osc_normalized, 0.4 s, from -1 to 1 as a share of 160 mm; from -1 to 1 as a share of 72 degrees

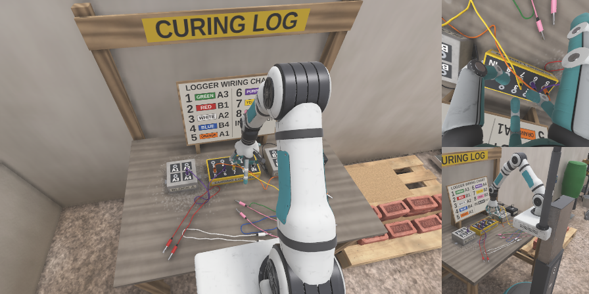R 574 -42 177, 0 1 -100, 52 85 1, 39, tips 0 -28 132, 112 -36 130, 16 22 133, -16 22 133, -113 -36 129. Base. Camera 19 173 976, 63 -12 -76, -18 -98 0

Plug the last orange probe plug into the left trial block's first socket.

[-0.222, -0.670, -0.060, -0.004, 0.001, 0.216, 0.66, 0.000, 0.033, -0.006, 0.000, 0.000, 0.000, -0.025, -0.032, -0.005, 0.025, -0.032, -0.005, 0.000, 0.000, 0.000, 0.000, 0.000, 0.000]
